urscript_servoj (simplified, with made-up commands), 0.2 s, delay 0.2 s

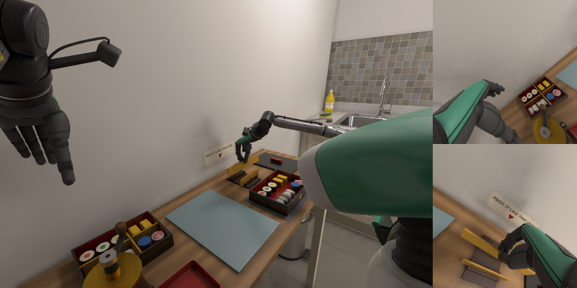R joints 128 54 -102 80 85 -64 27, 679 -318 105, 0 -1 -100, 100 1 0, 0, tips 15 40 125, 24 55 126, 7 55 126, -10 41 60, -21 40 55. L joints 145 54 -80 81 -91 101 -153, 541 302 348, 1 0 -100, -100 0 -1, 96, tips 15 12 123, 21 -106 124, 4 -106 125, -13 -107 122, -28 -104 102. Torso joints 138. Camera 130 309 488, 71 -61 -34, -66 -75 -5
right: servoj([2.2323, 0.9512, -1.7890, 1.3925, 1.4885, -1.1250, 0.4690])
right: rq_move(254)
right: set_thumb([0.015, 0.040, 0.125])
right: set_index([0.024, 0.055, 0.126])
right: set_middle([0.007, 0.055, 0.126])
right: set_ring([-0.010, 0.041, 0.060])
right: set_little([-0.021, 0.040, 0.055])
left: servoj([2.5239, 0.9345, -1.3924, 1.4158, -1.5866, 1.7708, -2.6617])
left: rq_move(0)
left: set_thumb([0.015, 0.012, 0.123])
left: set_index([0.021, -0.106, 0.124])
left: set_middle([0.004, -0.106, 0.125])
left: set_ring([-0.013, -0.107, 0.122])
left: set_little([-0.028, -0.104, 0.102])
set_torso([0.138])

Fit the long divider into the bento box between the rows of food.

right: servoj([2.3169, 1.2596, -1.7756, 1.8240, 1.4236, -1.2328, 0.5874])
right: rq_move(255)
right: set_thumb([0.015, 0.048, 0.123])
right: set_index([0.023, 0.052, 0.125])
right: set_middle([0.007, 0.052, 0.124])
right: set_little([-0.021, 0.040, 0.054])
left: servoj([2.5221, 0.9367, -1.3930, 1.4191, -1.5869, 1.7688, -2.6607])
